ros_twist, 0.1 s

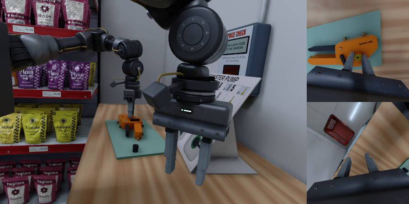R 619 -111 116, 0 0 -100, -86 51 0, 42. L 472 420 61, 0 0 -100, 11 99 0, 24. Base. Camera 553 -383 281, 2 98 -19, 100 -1 7

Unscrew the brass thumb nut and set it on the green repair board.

right_twist: {linear: {x: 0.000, y: 0.000, z: 0.000}, angular: {x: 0.00, y: 0.00, z: 0.00}}
right_gripper: {position: 0.042}
left_twist: {linear: {x: 0.005, y: 0.010, z: 0.002}, angular: {x: 0.00, y: 0.02, z: 1.98}}
left_gripper: {position: 0.021}
cmd_vel: {linear: {x: 0.000, y: 0.000}, angular: {z: 0.00}}
